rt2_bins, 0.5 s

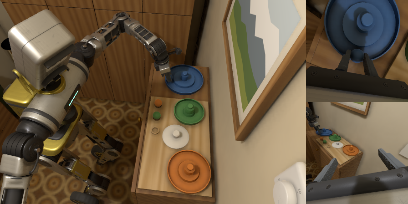R 352 -382 286, 66 71 -25, 73 -53 42, 110. L 409 360 36, 28 11 -96, 36 -93 0, 33. Base. Camera 522 -406 881, -14 57 -81, 97 26 1

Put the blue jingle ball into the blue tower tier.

0 128 128 128 128 128 128 0 128 128 119 128 128 128 149 128 128 128
